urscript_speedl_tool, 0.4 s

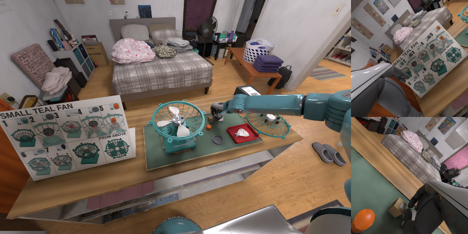R 236 513 498, -1 100 4, -25 -5 97, 1, tips 17 35 105, 18 59 107, 7 44 73. L -467 232 25, 0 100 0, 25 0 -97, 96, tips 15 12 123, 21 -106 124, 4 -106 125. Base. Head -14 46. Camera 549, 0 72 70, 100 0 0

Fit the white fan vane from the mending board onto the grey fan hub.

speedl(in_tool([0.001, -0.001, 0.011, 0.00, 0.00, 0.00]), a=5) # right
rq_move(255) # right
set_thumb([0.001, 0.003, 0.001]) # right
set_index([0.001, 0.000, 0.001]) # right
set_middle([0.000, 0.000, -0.001]) # right
speedl(in_tool([0.000, 0.000, 0.000, 0.00, 0.00, 0.00]), a=5) # left
rq_move(0) # left
set_thumb([0.000, 0.000, 0.000]) # left
set_index([0.000, 0.000, 0.000]) # left
set_middle([0.000, 0.000, 0.000]) # left
set_base([0.000, 0.000, 0.000])
set_head([0.00, 0.00])
